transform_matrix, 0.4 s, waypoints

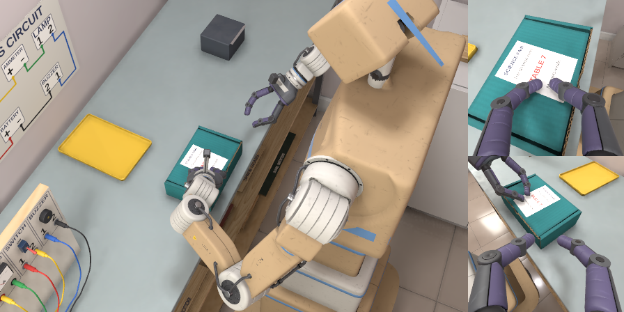R 334 -130 141, 50 64 -58, 79 -61 0, 30, tips 0 -24 146, 0 23 146. L 387 48 77, 30 -68 -67, -92 -39 -3, 9, tips 0 13 146, 0 -12 147. Base. Camera -65 800 1383, 25 -52 -82, -90 -44 0
right matrix: 0.360 0.791 0.495 0.334 0.460 -0.612 0.643 -0.130 0.812 -0.004 -0.584 0.141; gripper: 0.030; thumb: 0.000 -0.024 0.146; index: 0.000 0.023 0.146
left matrix: 0.238 -0.922 0.304 0.387 -0.626 -0.385 -0.678 0.048 0.743 -0.029 -0.669 0.077; gripper: 0.009; thumb: 0.000 0.013 0.146; index: 0.000 -0.012 0.147
base: 0.000 0.000 0.000

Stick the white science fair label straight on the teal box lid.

right matrix: 0.359 0.791 0.495 0.334 0.460 -0.612 0.643 -0.128 0.812 -0.003 -0.584 0.141; thumb: 0.000 -0.023 0.146
left matrix: 0.241 -0.922 0.304 0.387 -0.627 -0.386 -0.677 0.048 0.741 -0.027 -0.671 0.076; index: 0.000 -0.013 0.147
